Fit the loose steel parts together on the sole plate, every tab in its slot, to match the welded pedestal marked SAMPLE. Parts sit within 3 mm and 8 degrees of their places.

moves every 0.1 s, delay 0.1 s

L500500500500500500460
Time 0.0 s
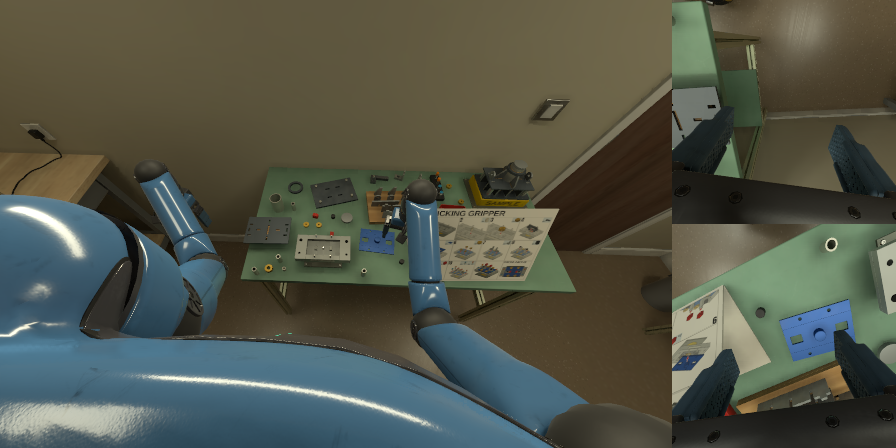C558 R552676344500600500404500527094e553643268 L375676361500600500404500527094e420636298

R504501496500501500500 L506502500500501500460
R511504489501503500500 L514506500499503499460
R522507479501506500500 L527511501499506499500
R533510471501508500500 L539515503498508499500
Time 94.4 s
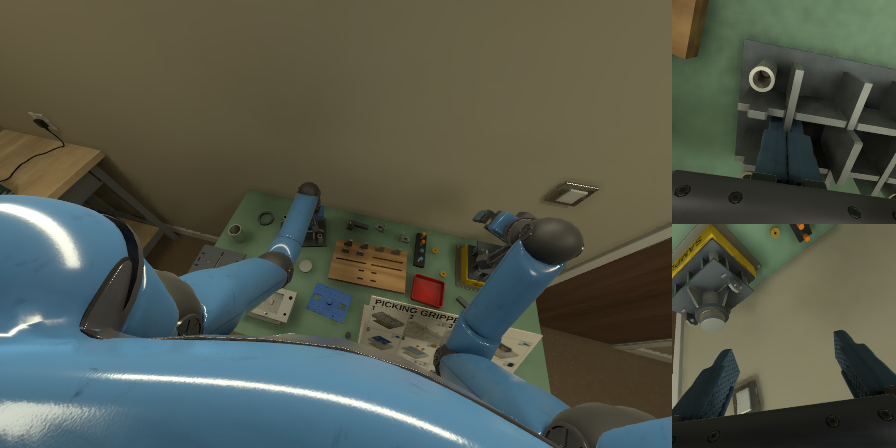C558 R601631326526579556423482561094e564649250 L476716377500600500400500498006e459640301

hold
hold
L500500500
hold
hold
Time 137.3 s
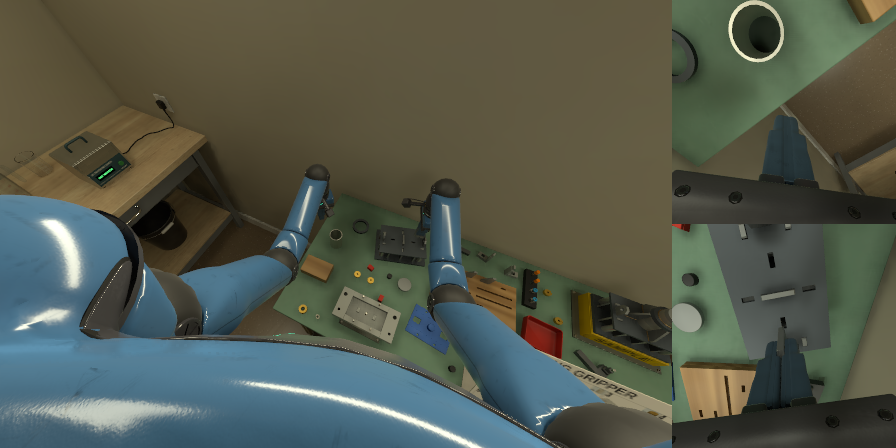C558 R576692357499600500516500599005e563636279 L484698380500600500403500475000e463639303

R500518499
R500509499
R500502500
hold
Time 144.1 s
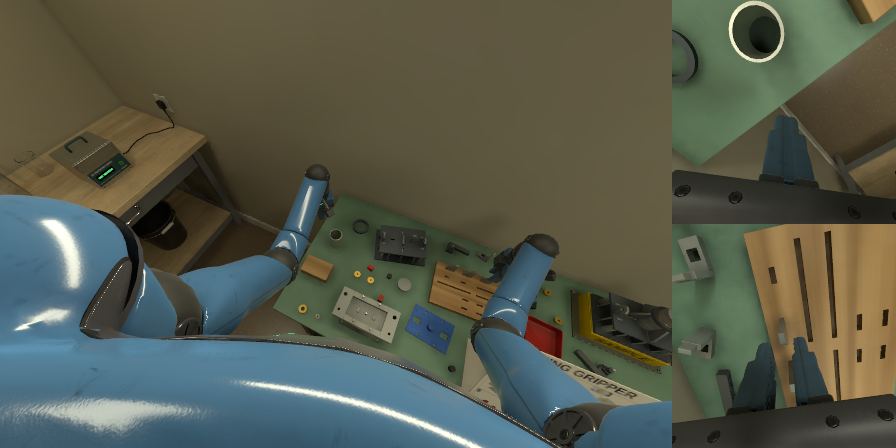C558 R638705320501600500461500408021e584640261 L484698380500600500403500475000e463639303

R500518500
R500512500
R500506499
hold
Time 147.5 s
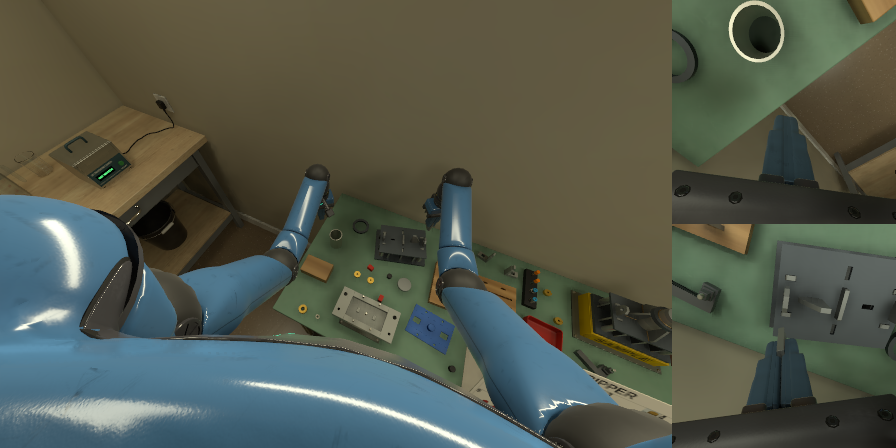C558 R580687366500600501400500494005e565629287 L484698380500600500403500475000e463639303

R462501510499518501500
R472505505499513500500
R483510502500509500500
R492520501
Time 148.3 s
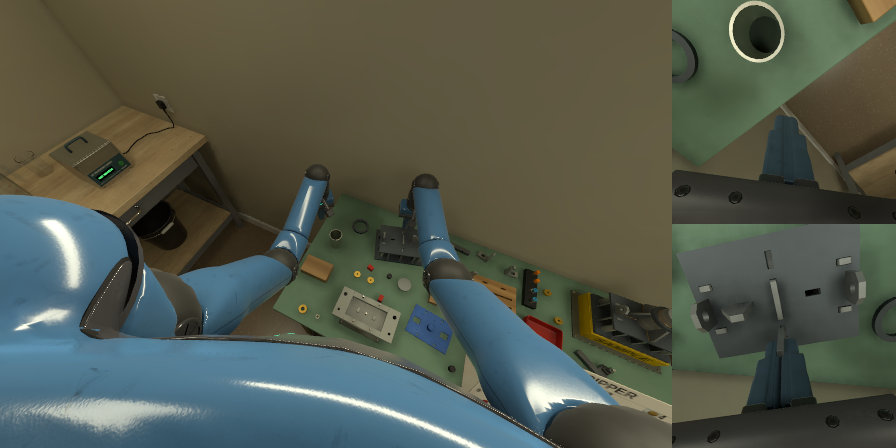C558 R567699369500600500401500516005e559626291 L484698380500600500403500475000e462639303

hold
hold
hold
hold
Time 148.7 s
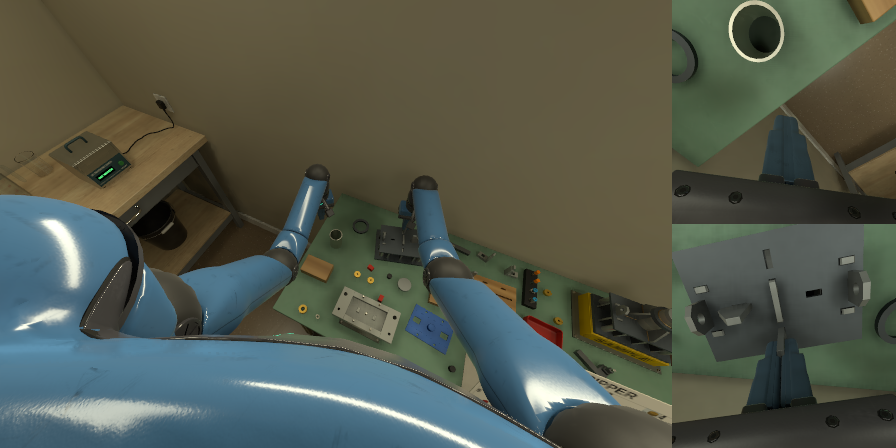C558 R567700369500600500401500516005e560626291 L484698380500600500403500475000e463639303

R501503500
R501505500
R500504500
R500502500
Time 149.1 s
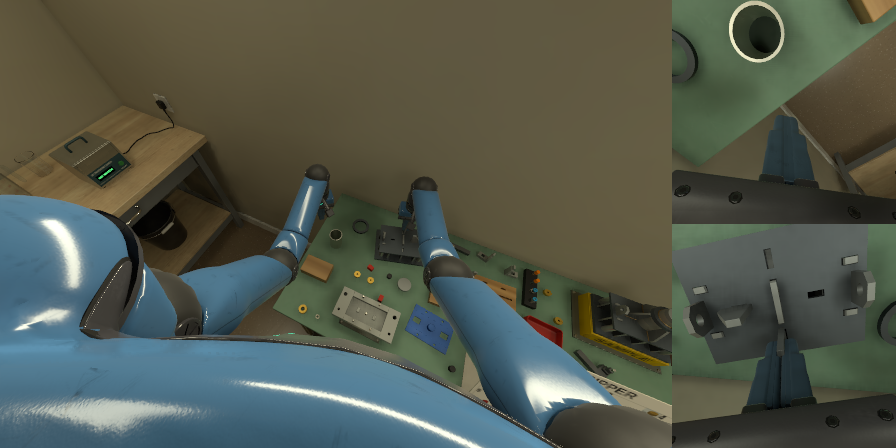C558 R567701369500600500401500516005e560626291 L484698380500600500403500475000e463639303

R499501499
hold
R498500500
R498500501
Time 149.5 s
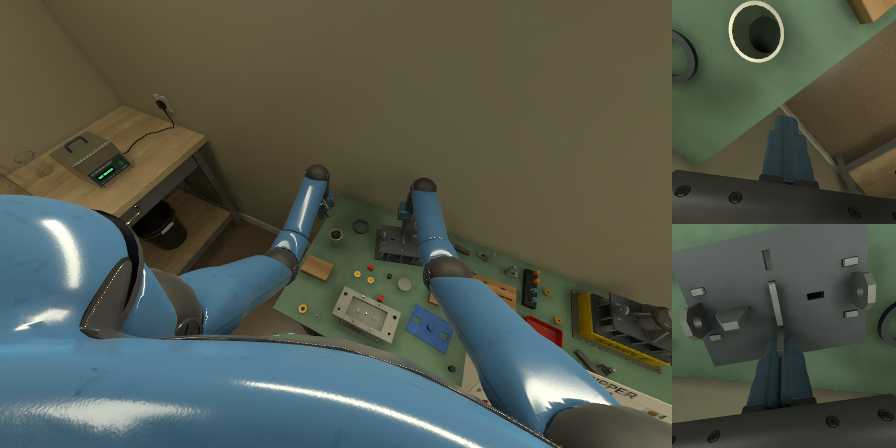C558 R567702369500600500401500516005e559626292 L484698380500600500403500475000e463639303

hold
R499501500
R500503500
R501503500
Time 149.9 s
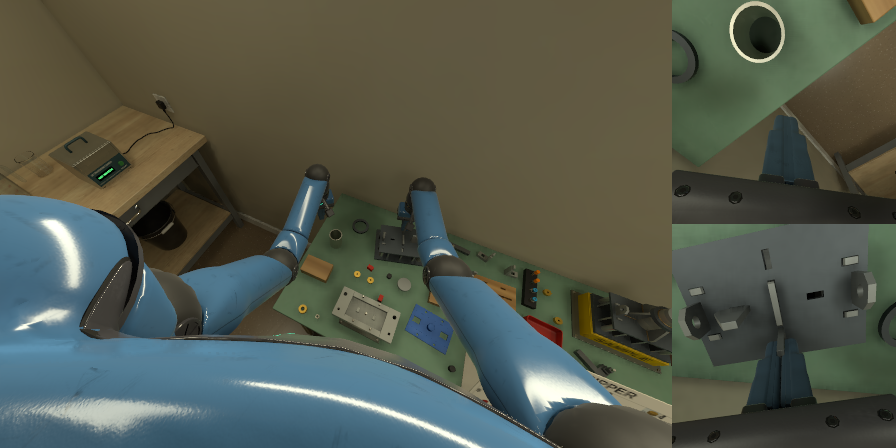C558 R567703369500600500401500516005e559625292 L484698380500600500403500475000e462639303

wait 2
R500502500
hold
R500502500501500500513
hold
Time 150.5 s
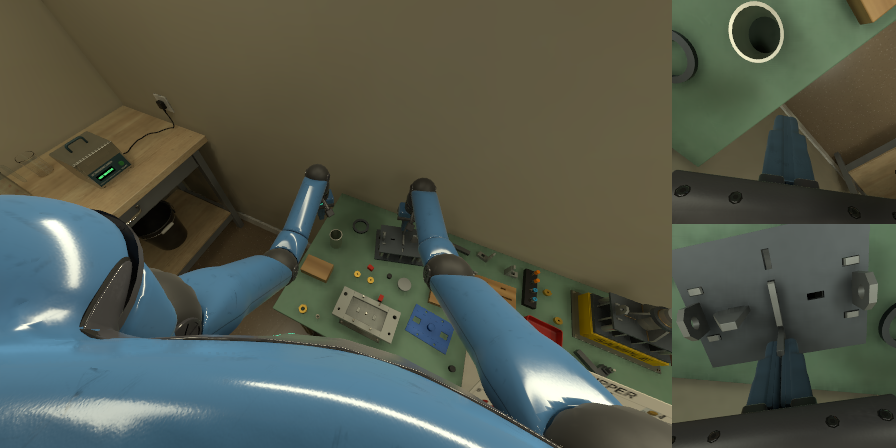C558 R567703370500600500401500516005e560625293 L484698380500600501403500475000e463639303

R500502500500500500500
hold
hold
hold
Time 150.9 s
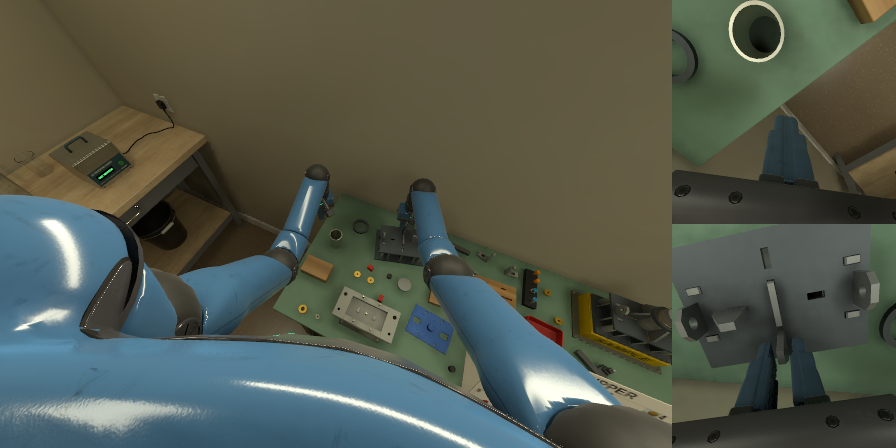C558 R567703369500600500401500516018e560625292 L484698380500600500403500475000e463639302

hold
hold
R500490499
R501480499500500500503
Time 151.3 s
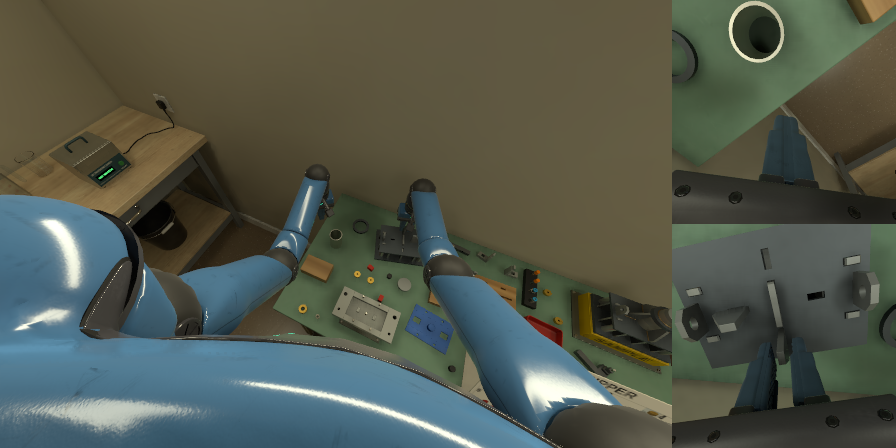C558 R567702369500600500401500516018e560626291 L484698380500600500403500475000e463639303

R505476497500498500500
R511477494499494500500
R522483487499487500500
R533490481499480501500
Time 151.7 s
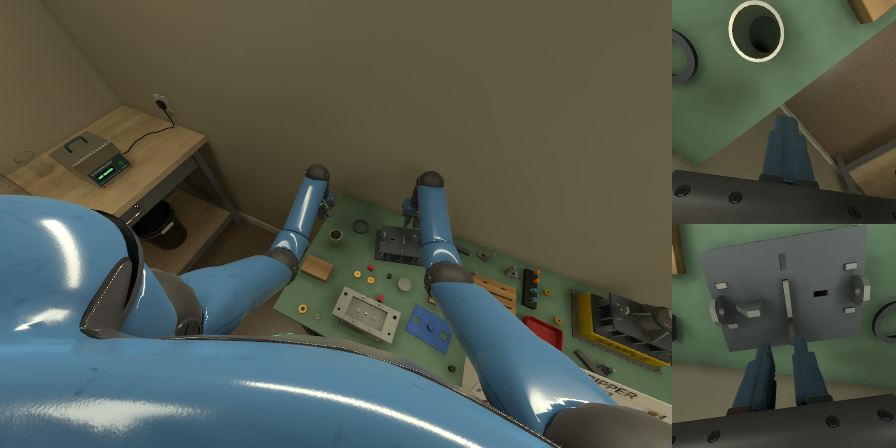C558 R571693367500600500400500509021e561628289 L484698380500600500403500475000e463639303

R538497476498475501500
R540500475499473500500
R539502474500472500500
R538503474500471501500
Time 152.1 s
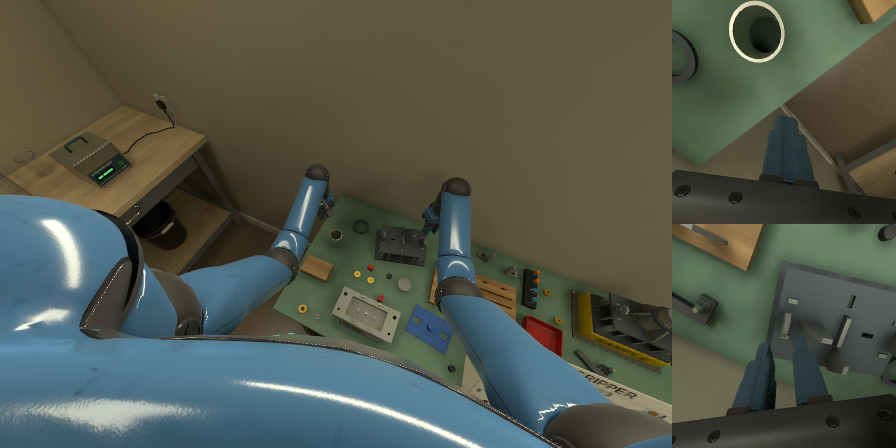C558 R587692357499600499404499471021e566633282 L484698380500600500403500475000e462639303

R537504473500471500500
R537506472501472500500
R537507470501473500500
R536507470500473499500
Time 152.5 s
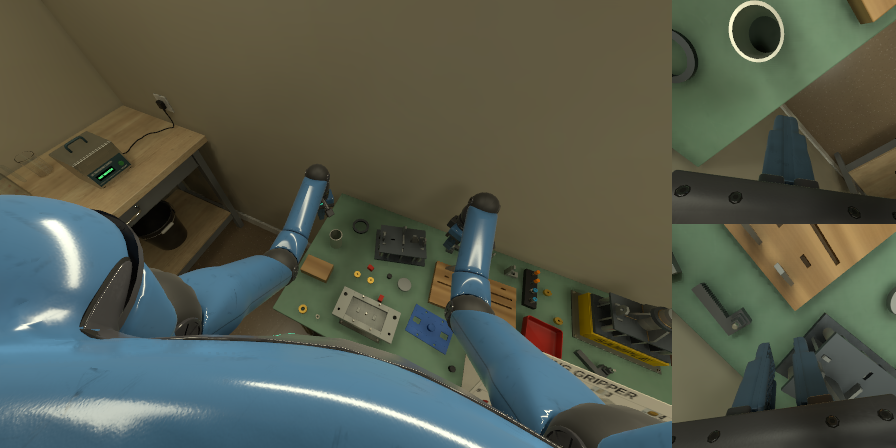C558 R604694345499600499425499434021e572638273 L484698380500600500403500475000e463639303

R535508469500475499500
R533508468501478499500
R528507471501483499500
R521507477500487500500
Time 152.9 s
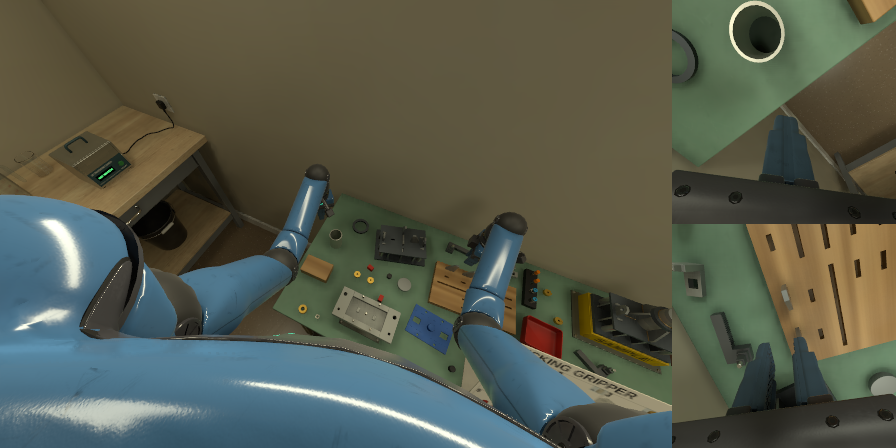C558 R619697331500600500453500412021e576641264 L484698380500600500403500475000e462639303

R512509486500493500500
R505510494500497499500
R501506498
hold
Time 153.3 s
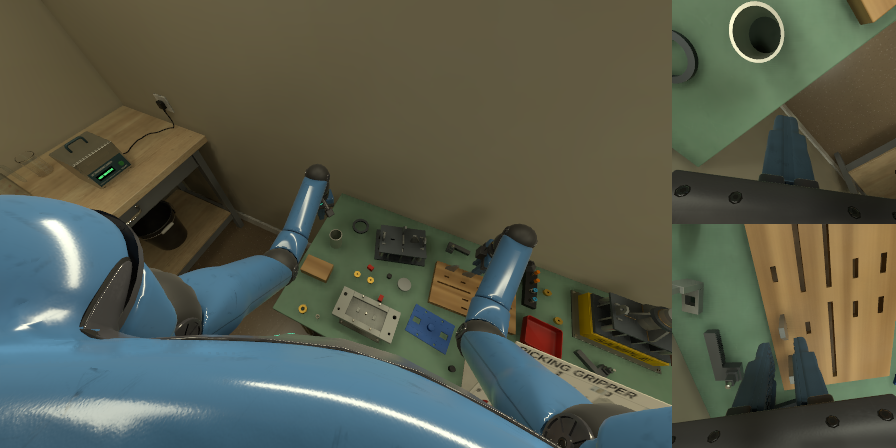C558 R623701326500600501462501407021e577643261 L484698380500600500403500475000e462639303

hold
hold
hold
R500507500
R500514500
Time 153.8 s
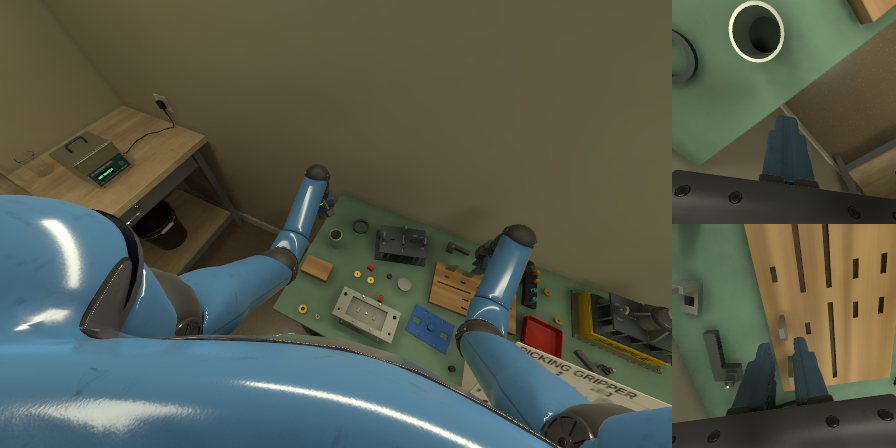C558 R623701326500600501462501408021e577643260 L484698380500600500403500475000e463639303

R500519500
R500521500499501500500
R500517500
R500511500500500500500
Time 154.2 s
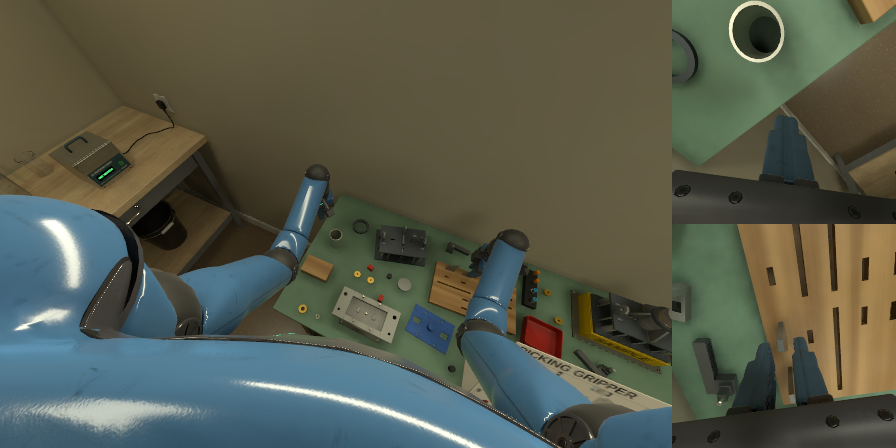C558 R623709326500600500461500408021e577642261 L484698380500600500403500475000e463639303

R500506499
hold
hold
R500499500500500500479
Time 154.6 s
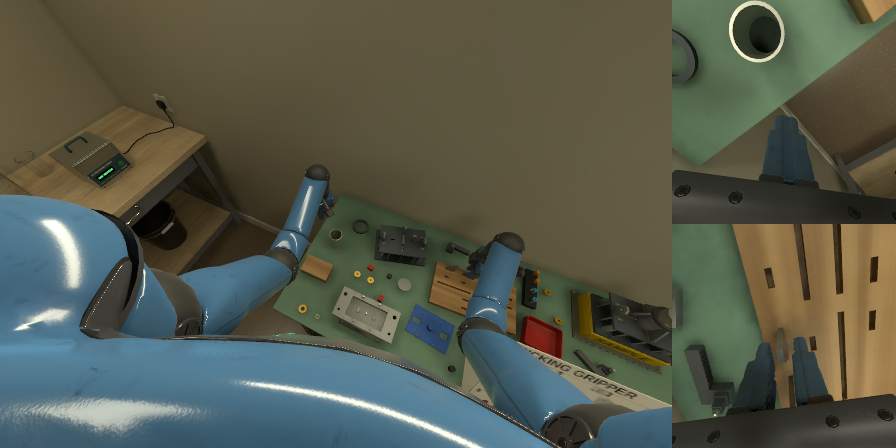C558 R623713326500600499461499408021e577642261 L484698380500600500403500475000e463639303

hold
hold
hold
hold
hold
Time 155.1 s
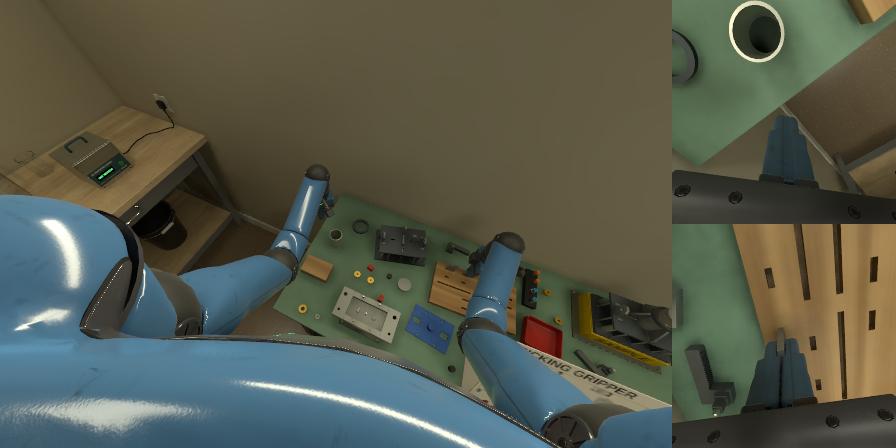C558 R623712326500600499461500408006e578642261 L484698380500600500403500475000e463639303

hold
hold
R500490500
R500480500
R499470500
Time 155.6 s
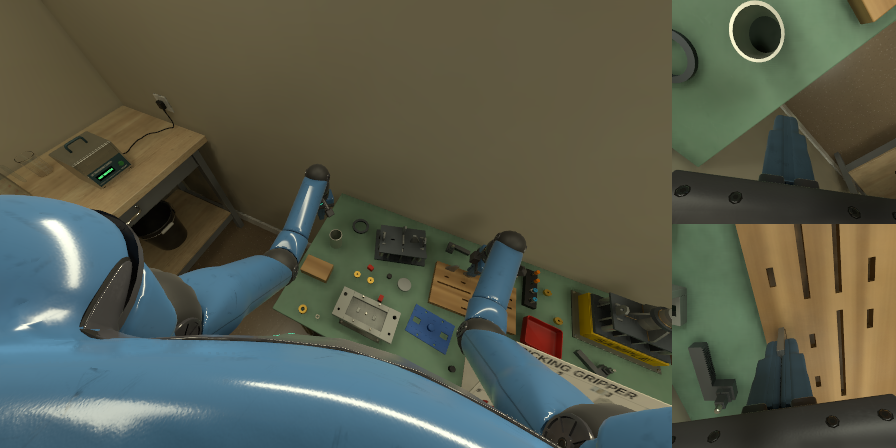C558 R623708326500600500461500408005e577642261 L484698380500600500403500475000e462639302

R498465500
R494467503500499500500
R487473508500498501500
R475479517499497501500
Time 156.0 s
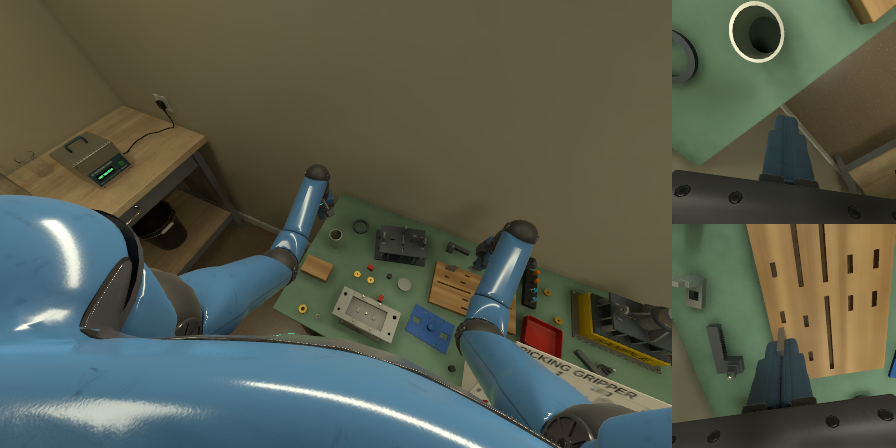C558 R620695328500600500463500407005e576643262 L484698380500600500403500475000e463639303

R464482526499496501500
R458483531500495500500
R455485532500495500500
R453487532500495500500
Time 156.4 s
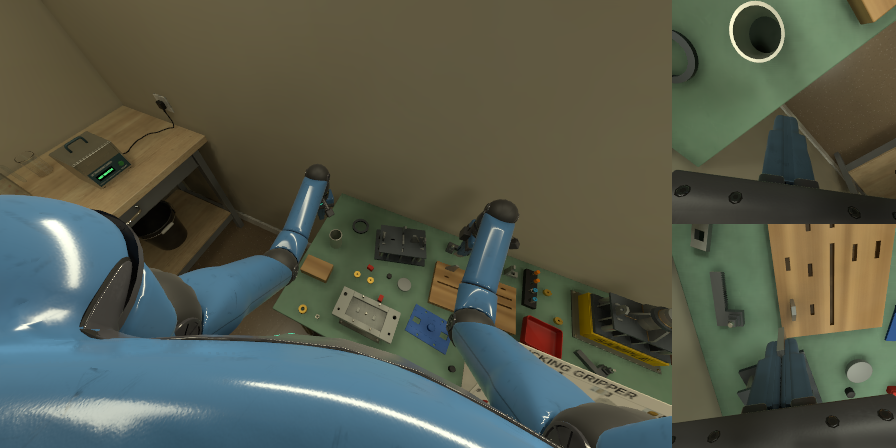C558 R605688338500600499468499405005e573641266 L484698380500600500403500475000e462639303

R452489530501495501500
R452491528501495501500
R451493526501496500500
R448496524501496500500
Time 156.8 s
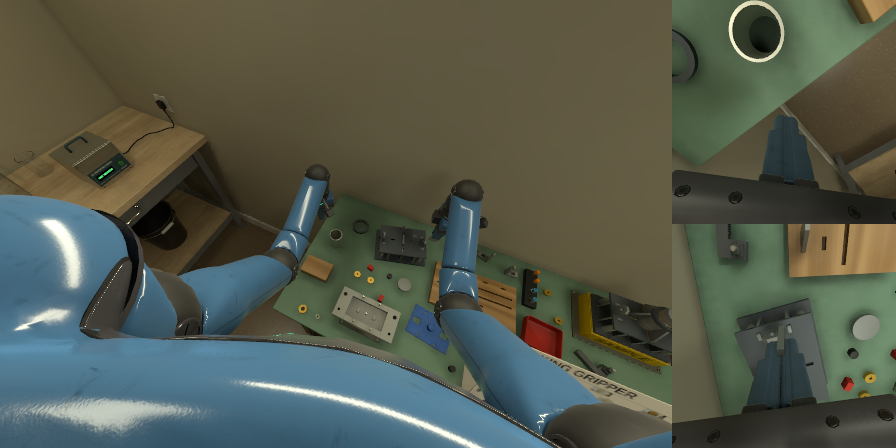C558 R584684352500600499476499403005e566638274 L484698380500600500403500475000e463639303

R447500520501495501500
R450504515501495501500
R457508509500496500500
R469512504
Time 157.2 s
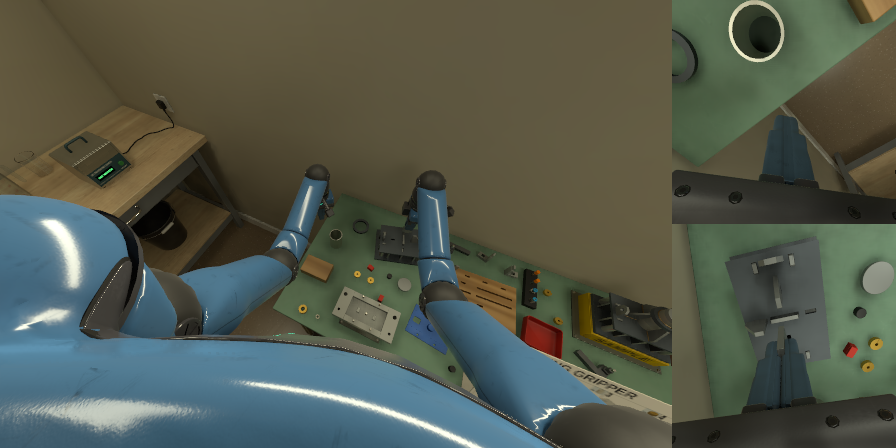C558 R560685360500600500483500401005e556635281 L484698380500600500403500475000e463639302

R481516502501499501500
R491523500501499501500
R498528499
R501525500500500500500
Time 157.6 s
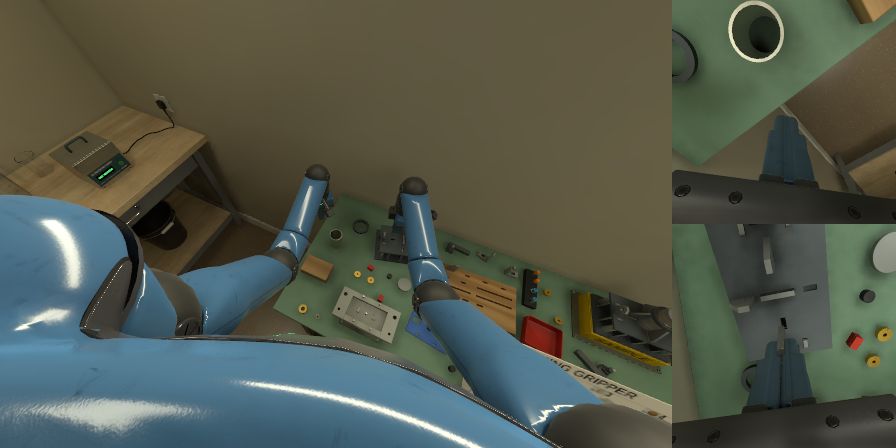C558 R554694361499600500484500401005e554635281 L484698380500600500403500475000e463639303

R501517500
R500507500
hold
hold
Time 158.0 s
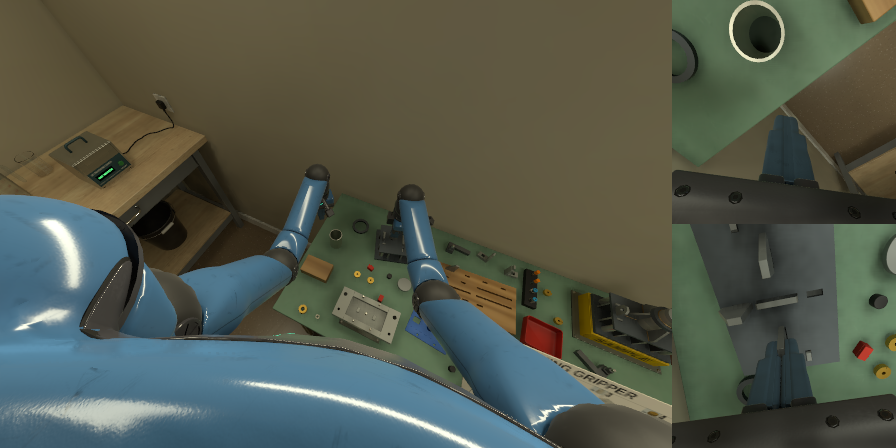C558 R555700361499600500484500401005e554635281 L484698380500600500403500475000e463639302

hold
R500501500
R500502500
R500502500
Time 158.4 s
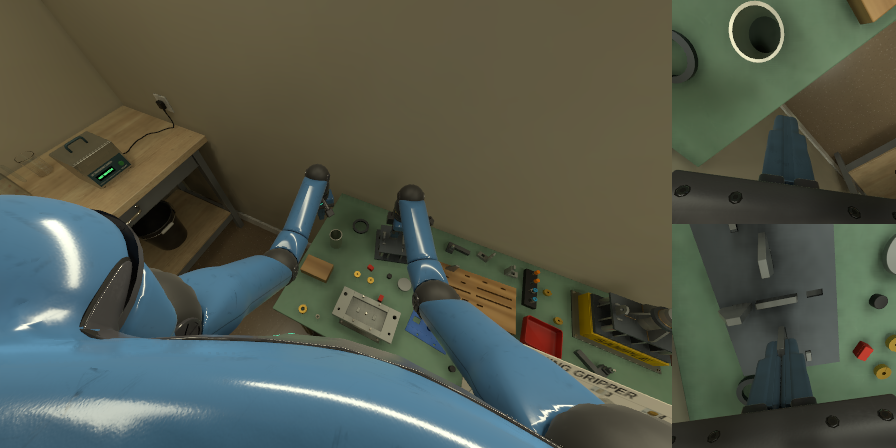C558 R555700361499600500484500401005e554635281 L484698380500600500403500475000e463639303

R500502500
R500501499
hold
R500499498
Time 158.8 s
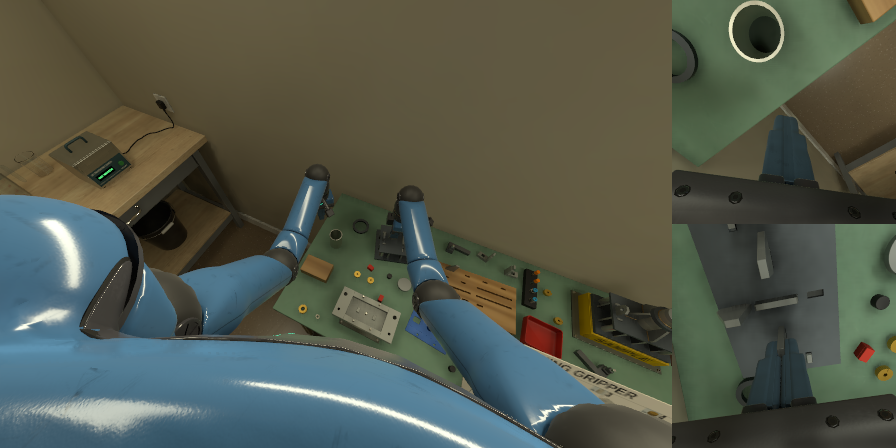C558 R555701361499600500484500401005e554635281 L484698380500600500403500475000e463639303

R499500497
R499501498
R500502499
R500503500
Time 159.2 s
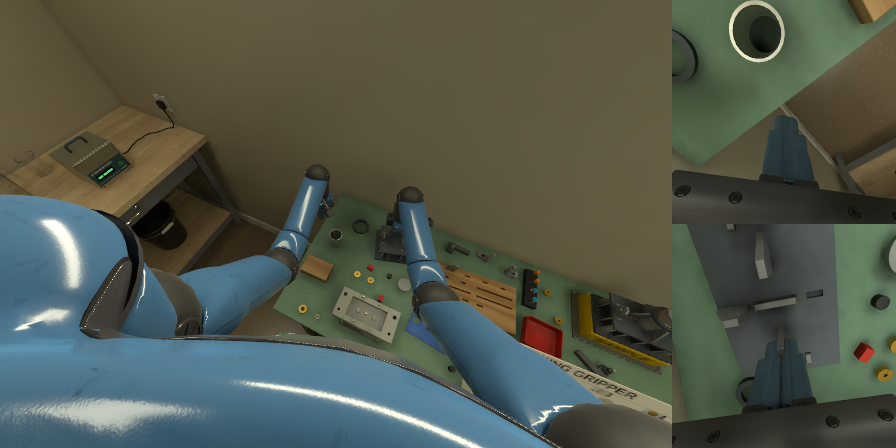C558 R554701360499600501484501401005e554636280 L484698380500600500403500475000e463639302

R500503500
hold
hold
hold
R500501500500500500513
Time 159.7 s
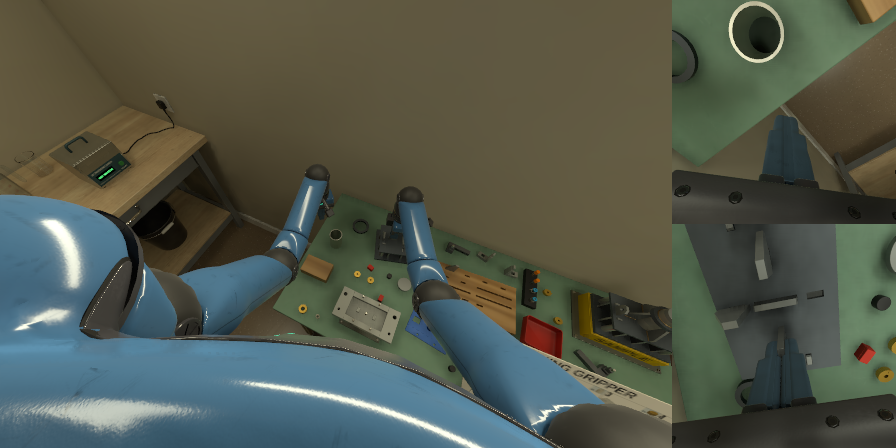C558 R555702361499600500484500401005e554635281 L484698380500600500403500475000e463639303

hold
hold
hold
hold
hold
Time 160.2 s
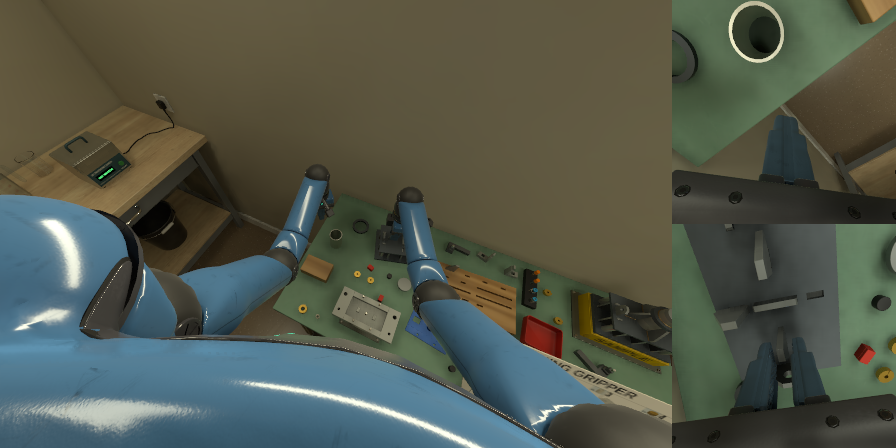C558 R555702360499600500484500401018e554635281 L484698380500600500403500475000e463639303

R500500500
hold
hold
R500490500
R500480500500501500503
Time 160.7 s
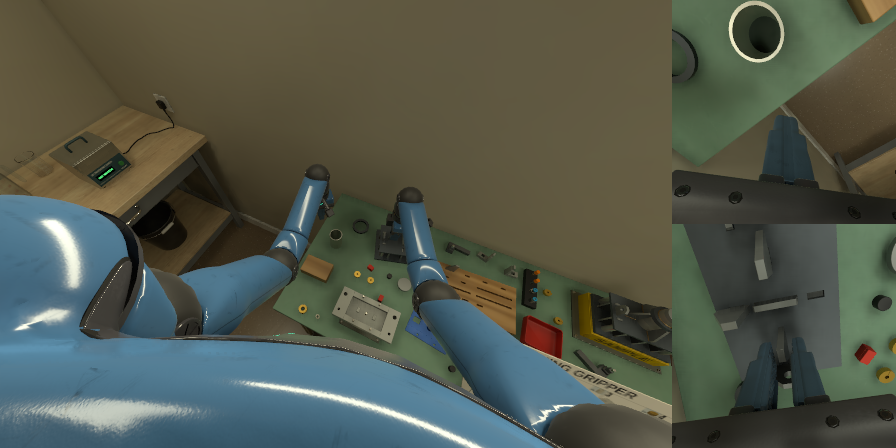C558 R555701361499600501484500401018e554635281 L484698380500600500403500475000e463639303

R502477499500505500500
R506479497500510500500
R513485494499521500500
R518491491499532500500
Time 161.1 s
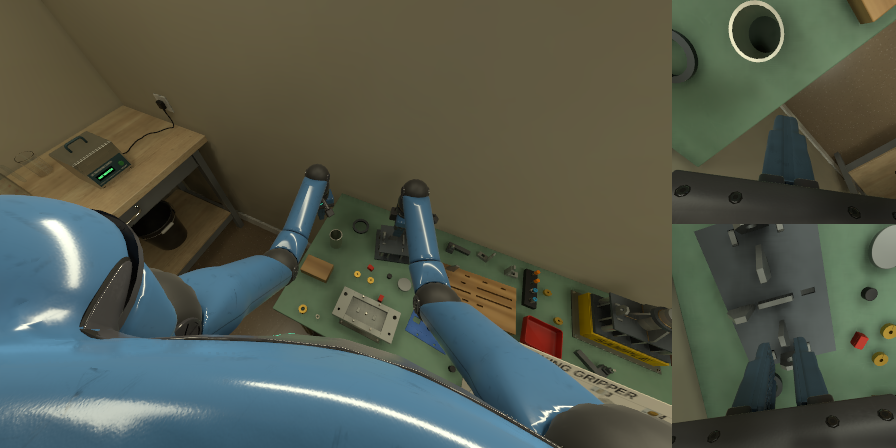C558 R557693360499600501472501404021e555636280 L484698380500600500403500475000e463639303

R521496489500538500500
R523498489500541500500
R523499489500542500500
R523500490500541500500
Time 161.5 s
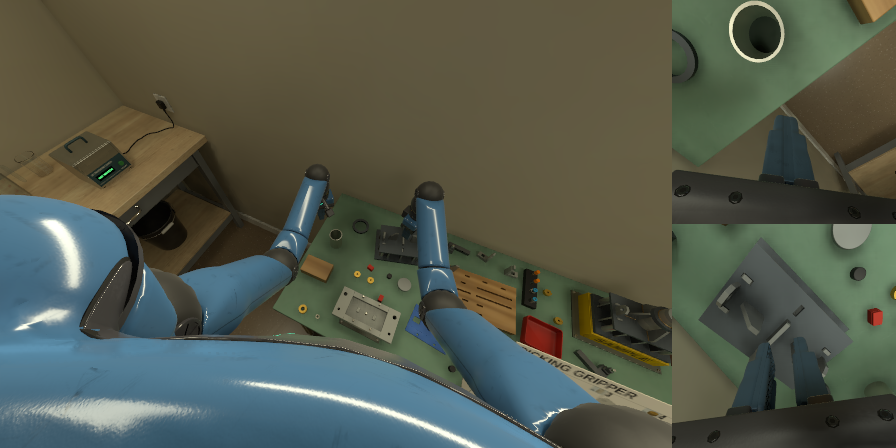C558 R567691355500600501418500442021e559639275 L484698380500600500403500475000e462639303

R522501489500541501500
R522502489500541501500
R523502489500541500500
R523502489499542500500
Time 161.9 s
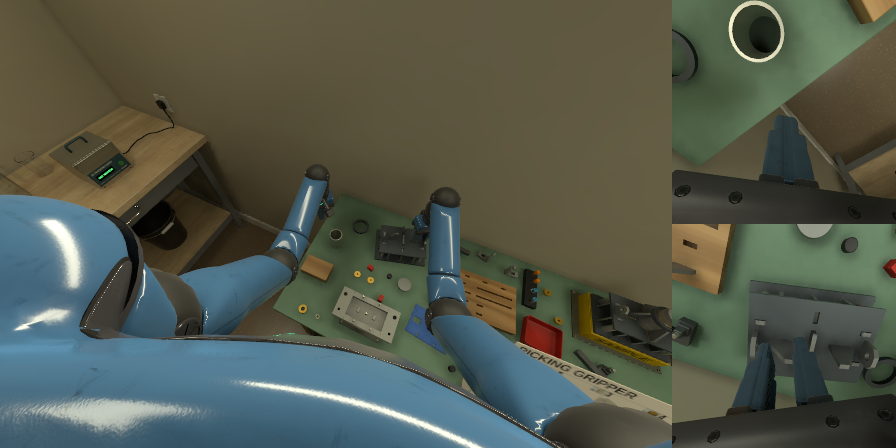C558 R576691351499600501400499493021e561640272 L484698380500600500403500475000e463639303

R522503488499542500500
R522503488500541500500
R522504488500541500500
R522504488500541500500
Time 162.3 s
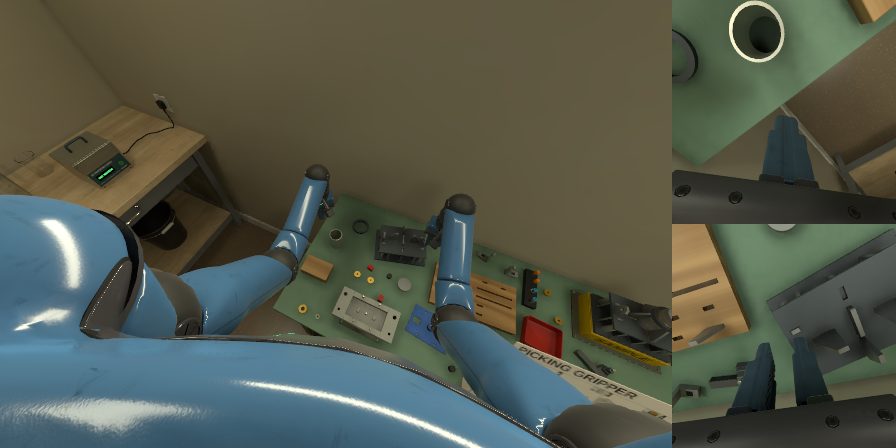C558 R586693345500600501416499554021e564642268 L484698380500600500403500475000e463639303

R522504487500541500500
R522505487500541500500
R523505487500541500500
R523505487500540501500
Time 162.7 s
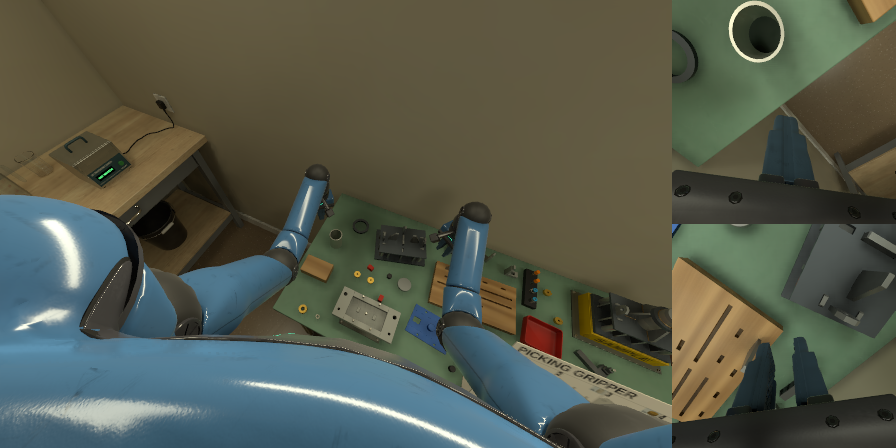C558 R596695340500600501464499593021e567643265 L484698380500600500403500475000e463639303

R522506486500539501500
R521506486499537500500
R518506489499531500500
R514505492500523500500
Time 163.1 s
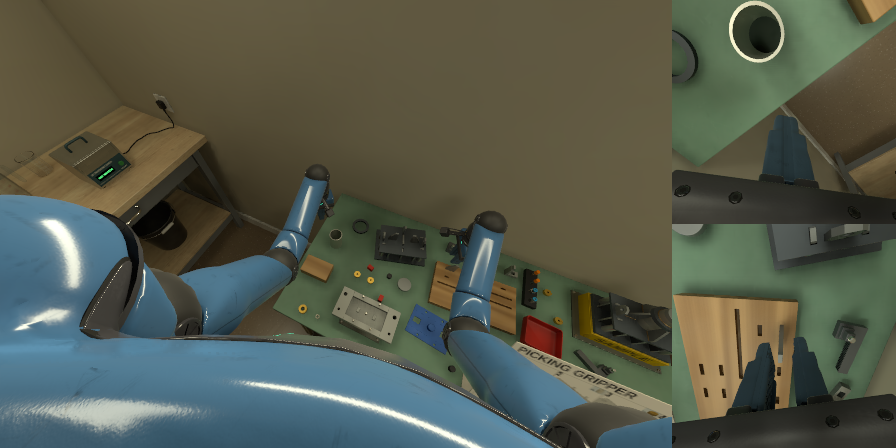C558 R606698334499600500525500597021e571644262 L484698380500600500403500475000e463639303

R508507494500514500500
R503509497500507500500
R501506499
hold
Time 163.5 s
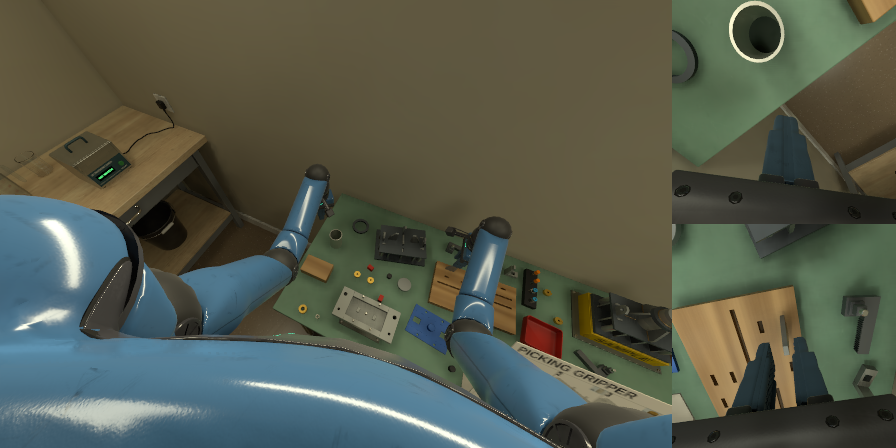C558 R608701332499600500539500592021e571644261 L484698380500600500403500475000e463639303

hold
R500506500500499499500
R500514500
R500520500499500499500
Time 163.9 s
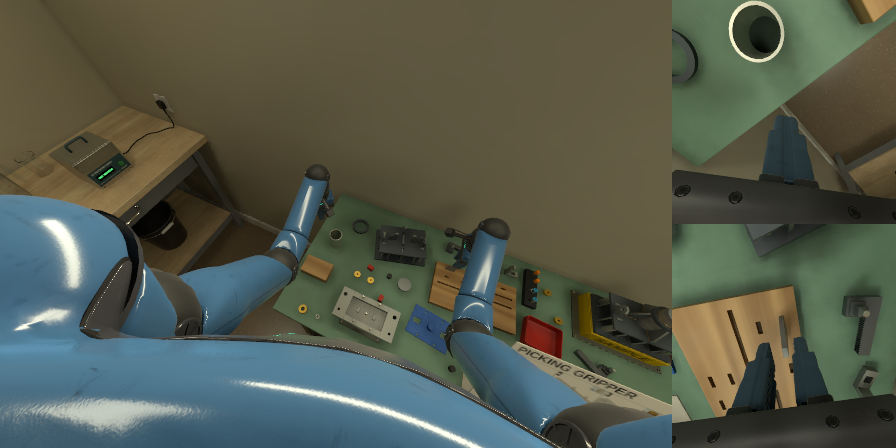C558 R609703332500600500538500592021e571644261 L484698380500600500403500475000e463639303

R500521500
R500518500500500500500
R500512500
R500505500
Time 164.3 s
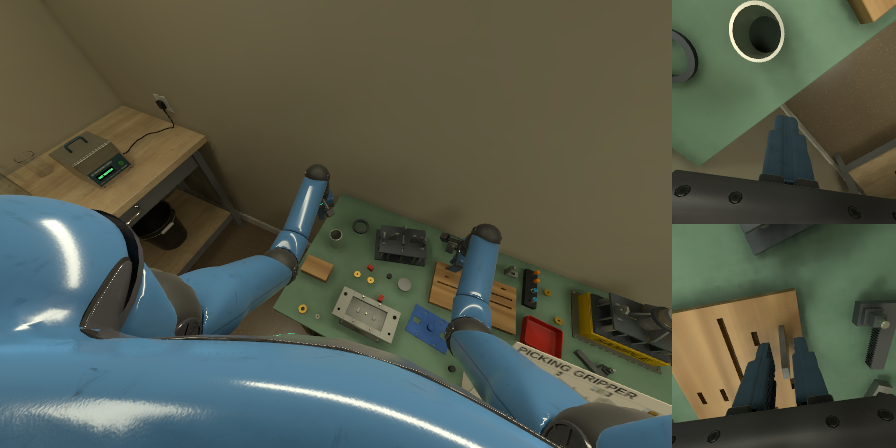C558 R609712332500600499538500592021e572643262 L484698380500600500403500475000e463639303

hold
R500500499
R500500499500500500479
hold
hold
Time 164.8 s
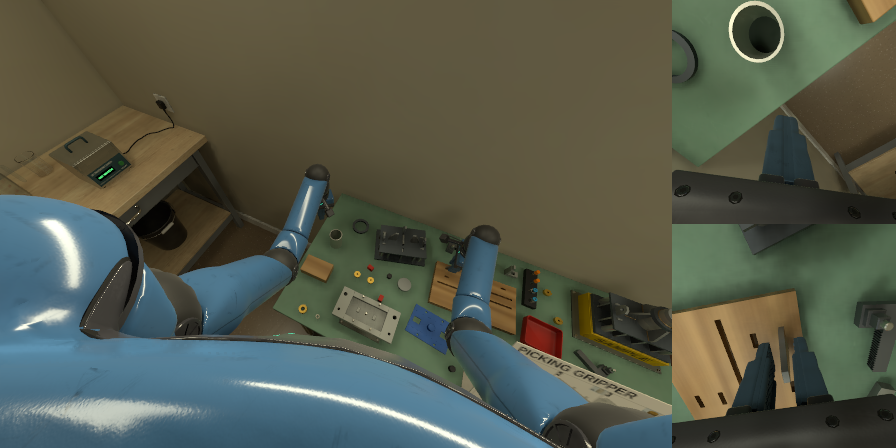C558 R609713332500600500538500592021e572643262 L484698380500600500403500475000e463639303

hold
hold
hold
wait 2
R500491500
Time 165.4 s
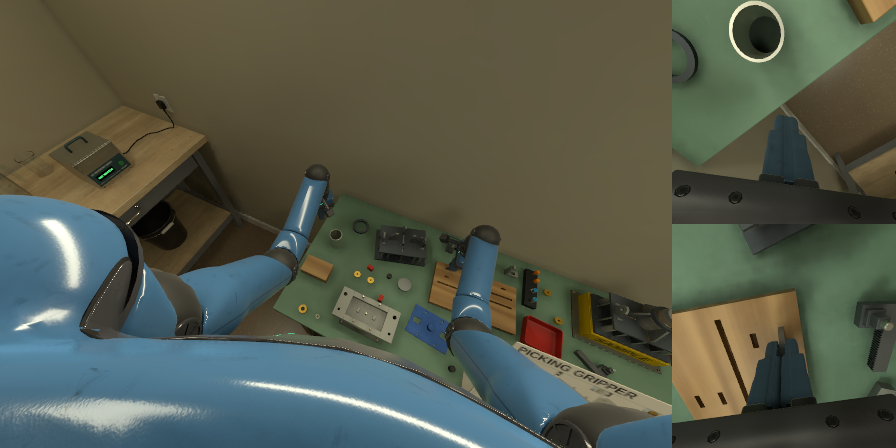C558 R609713332500600500538500592005e572643262 L484698380500600500403500475000e463639303

R500480500
R500471500
R499468500
R498473501500498500500
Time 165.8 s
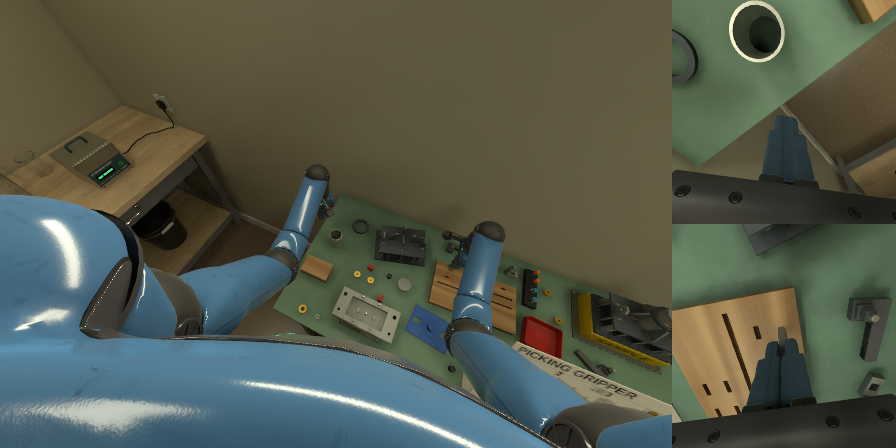C558 R609705332500600500538500592005e571644261 L484698380500600500403500475000e462639303

R496482502500495500500
R489489504500489500500
R482493507500481500500
R474495509499472500500
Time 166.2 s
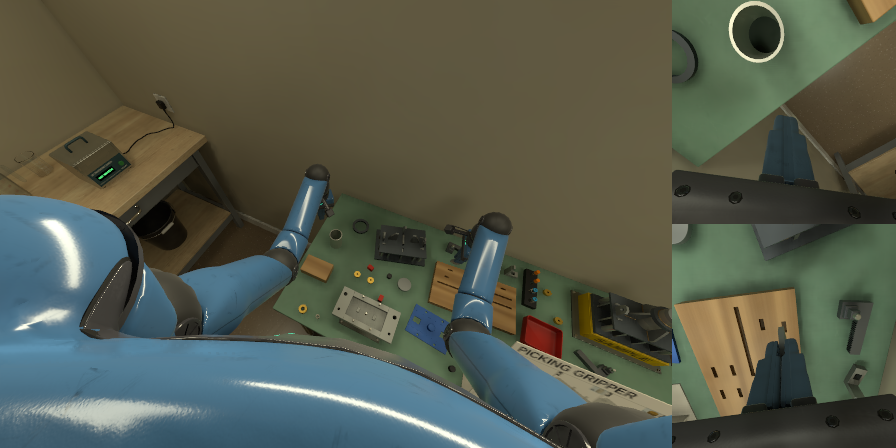C558 R606696333501600500530500595005e570644262 L484698380500600500403500475000e463639303

R470494511499467501500
R468493511500465501500
R468493511500465501500
R468494511500464501500
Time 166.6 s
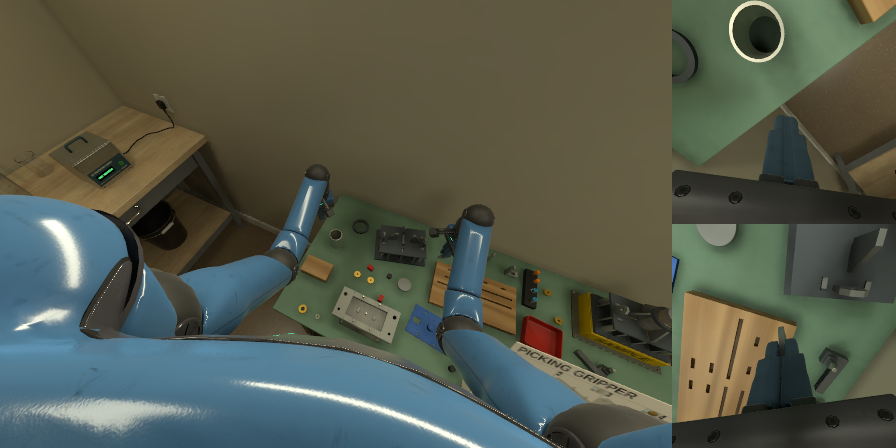C558 R594694338500600500483500598005e567644263 L484698380500600500403500475000e463639303

R468493511500464501500
R469493510500464500500
R469493510500464500500
R470493509500464501500
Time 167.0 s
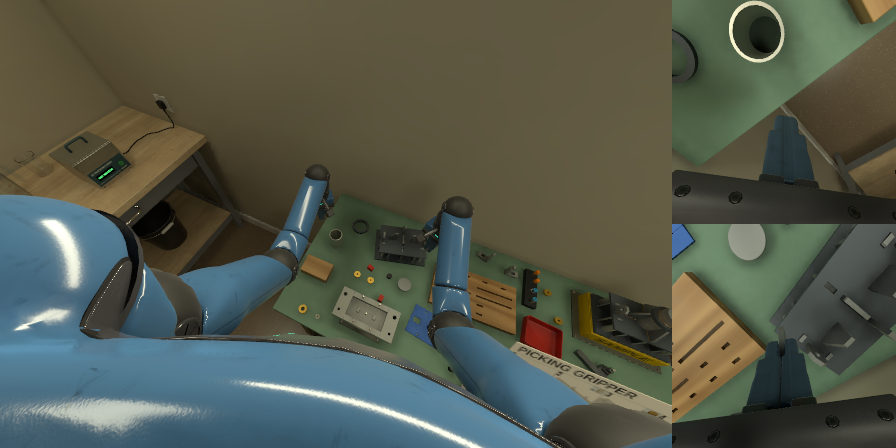C558 R580691343500600499433501575005e562643266 L484698380500600500403500475000e463639303

R471494509500466501500
R475495508500470500500
R480496507501476500500
R487500505501484501500
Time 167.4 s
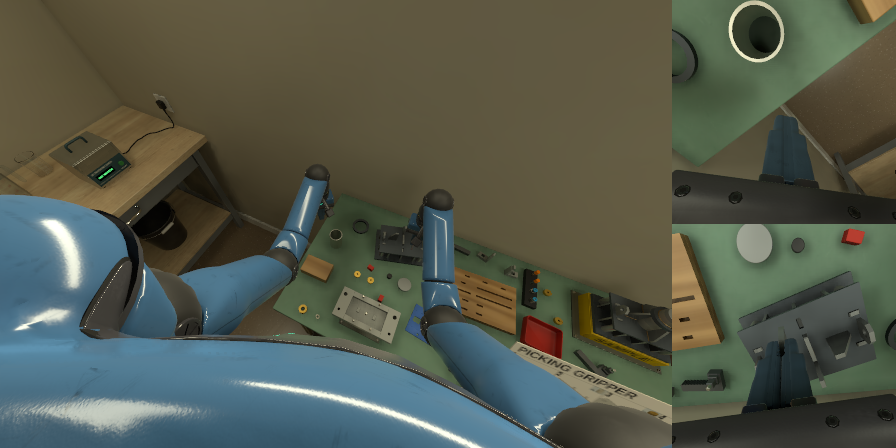C558 R567689347500600499405500532005e558642268 L484698380500600500403500475000e463639303

R493507503500490501500
R497518501
R499526500
R500524499
